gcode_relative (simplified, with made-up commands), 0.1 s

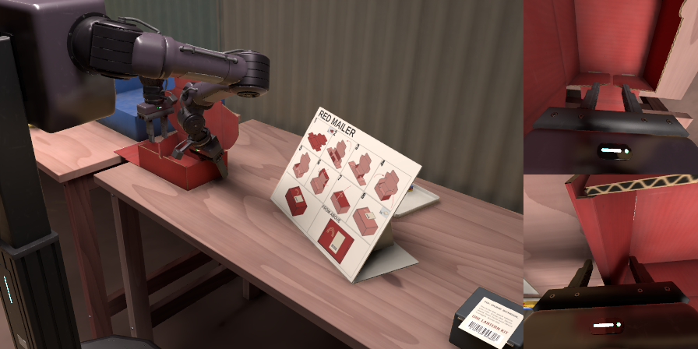R 476 -75 30, 42 -2 -91, 6 100 0, 68. L 452 168 84, 1 -1 -100, -100 5 -1, 42. Base. Camera -518 -1087 724, 69 57 -45, 64 -77 1

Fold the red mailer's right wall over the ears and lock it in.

T1 G91 G1 X-0.3 Y0.0 Z-0.1 A0.0 B0.0 C0.0 S27.7
T2 G91 G1 X0.0 Y0.0 Z0.0 A0.0 B0.0 C0.0 S44.5
